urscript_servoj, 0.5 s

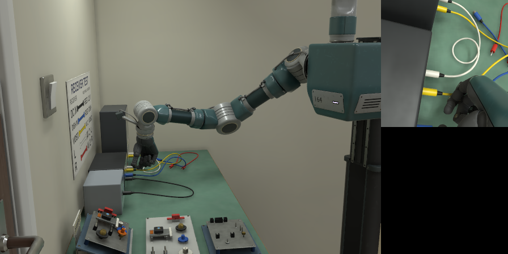R joints 41 35 -23 71 26 -103 134, 608 -376 57, 38 23 -90, -52 -75 -41, 7, tips 18 31 106, 18 63 108, 7 43 74, -10 41 66, -22 39 59. Torso joints 727. Base. Camera 874 922 495, -34 -92 -21, -94 35 -1
servoj([0.7101, 0.6156, -0.4097, 1.2401, 0.4620, -1.8034, 2.3337])
rq_move(235)
set_thumb([0.018, 0.031, 0.106])
set_index([0.018, 0.063, 0.108])
set_middle([0.007, 0.043, 0.074])
set_ring([-0.010, 0.041, 0.066])
set_little([-0.022, 0.039, 0.059])
set_torso([0.727])
set_base([0.000, 0.000, 0.0000])

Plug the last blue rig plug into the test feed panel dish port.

servoj([0.6050, 0.7908, -0.3773, 1.4108, 0.3784, -1.9382, 2.5083])
rq_move(238)
set_index([0.018, 0.062, 0.108])
set_middle([0.006, 0.043, 0.074])
set_little([-0.021, 0.039, 0.060])
